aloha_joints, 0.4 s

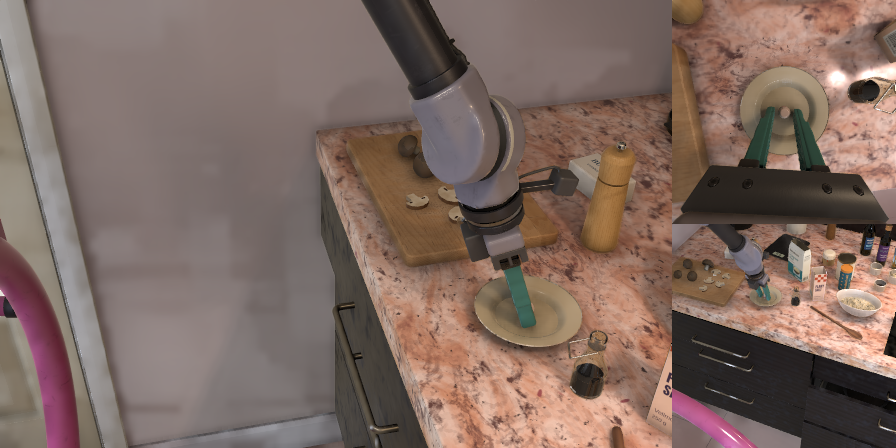R joints 72 65 -23 88 57 21 126, 242 -810 19, -2 -34 -94, -100 -2 3, 27. Camera -487 -574 673, 81 -1 -59, -2 -100 0
[1.262, 1.133, -0.404, 1.533, 0.995, 0.366, 2.199, 0.34]

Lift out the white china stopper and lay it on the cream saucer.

[1.274, 1.098, -0.383, 1.564, 1.015, 0.346, 2.176, 0.34]
